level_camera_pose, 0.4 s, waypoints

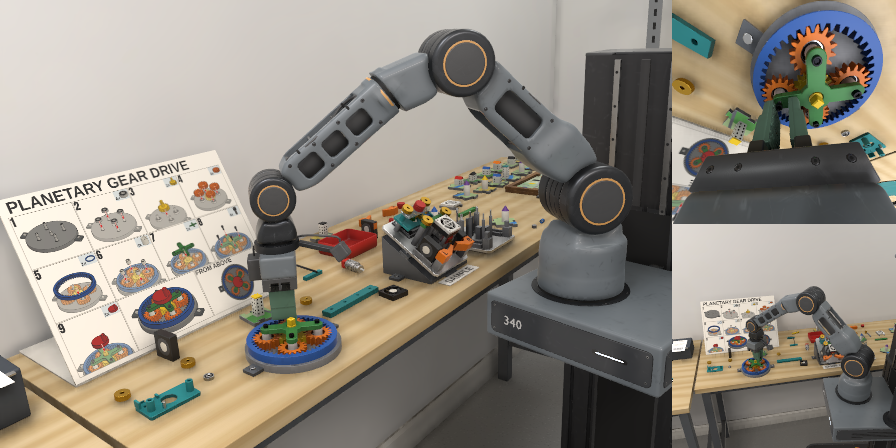R -113 427 948, 0 100 1, 8 1 -100, 15. Base. Camera 482, -2 29 96, 100 7 0
R472607487500600501508501400015 B500500500

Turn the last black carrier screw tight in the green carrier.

R478606488500600501507501400013
